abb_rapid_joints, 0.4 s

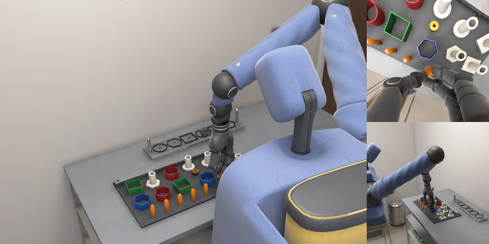R joints 126 23 -120 130 -58 15 -109, 556 -46 896, 1 1 -100, 52 -85 0, 0, tips 0 -11 175, 15 17 179, -15 -1 173. Torso joints 562. Base. Camera -563 487 1822, 82 -29 -50, -36 -93 -6
MoveAbsJ [125.5,22.9,-120.3,130.4,-58.0,15.0,-108.5], vmax, fine, tool0;
g_MoveTo 0.0;
Set_thumb [0.0,-10.9,175.2];
Set_index [15.2,16.6,179.3];
Set_middle [-15.2,-1.2,172.8];
Set_torso [561.7];
Set_base [0.0,0.0,0.0];

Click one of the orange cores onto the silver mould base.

MoveAbsJ [126.9,25.7,-123.0,123.4,-60.5,18.1,-100.7], vmax, fine, tool0;
Set_thumb [0.0,13.6,161.8];
Set_index [15.2,-13.7,165.1];
Set_middle [-15.2,-11.3,167.3];
